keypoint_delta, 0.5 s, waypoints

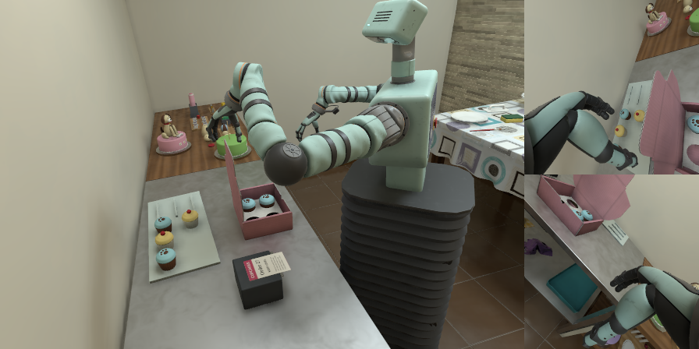R 163 561 1372, 0 100 -1, -96 0 -28, 76, tips 12 -5 105, 18 83 105, 4 83 105. L -136 351 907, 1 100 1, 94 0 -35, 66, tips 13 0 104, 18 -78 106, 3 -79 106. Base. Camera 713, -4 47 88, 100 9 0

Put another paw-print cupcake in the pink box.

R500500500495500498504500501t500500500i500500500m500500500 L410571435506501508491500490t500500500i500500500m500500500 B500500500
